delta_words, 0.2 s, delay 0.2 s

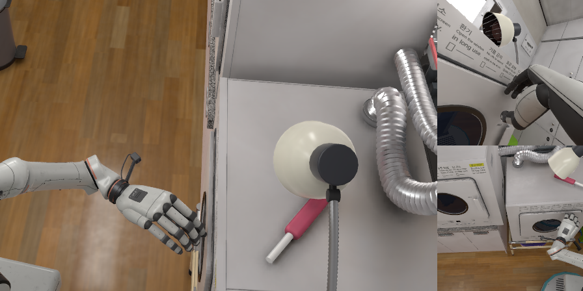R 63 1463 915, 71 62 -35, 47 -77 -43, 49, tips 17 27 176, 34 97 181, 5 98 179, -18 97 174, -41 99 158. Camera 2492, 7 77 64, 100 -9 0

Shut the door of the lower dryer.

R left 43 up 25 away 19 tipaway 0 open 31t503488500i497521497m500517499r500519498l502519497
